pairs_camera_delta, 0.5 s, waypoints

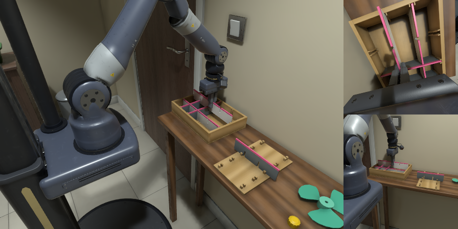R 173 -43 971, 3 82 57, -86 31 -40, 3. Base. Camera 590, -3 -83 -56

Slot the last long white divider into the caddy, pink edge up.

position x=+1 y=+27 z=+19 rotation rx=-0.7 ry=+0.2 rz=-0.2 grip=-3 | base forward=+0 left=+0 turn_left=+0.0
